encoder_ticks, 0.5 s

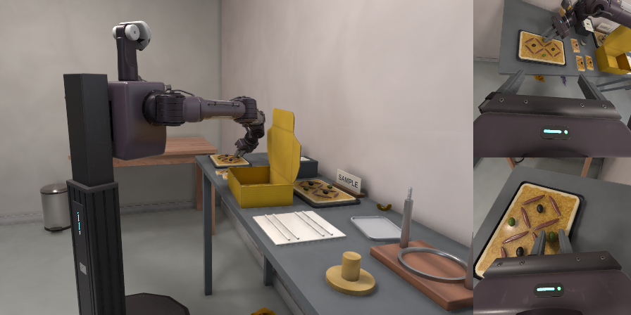R joints 88 18 -103 52 -39 34 -119, 682 5 37, 14 69 -71, 98 -20 0, 25. L joints 29 89 -8 123 -56 27 -75, 471 226 233, 42 -66 -62, -65 -70 31, 110. Torso joints 675. Base. Camera -643 -1140 394, 74 64 -21, 66 -75 1
3050,2252,877,2638,1600,2439,694,25,2380,3061,1954,3445,1411,2354,1190,110,675,0,0,2048

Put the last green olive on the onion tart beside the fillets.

3100,2283,889,2681,1564,2444,714,65,2380,3061,1954,3446,1411,2354,1190,110,675,0,0,2048
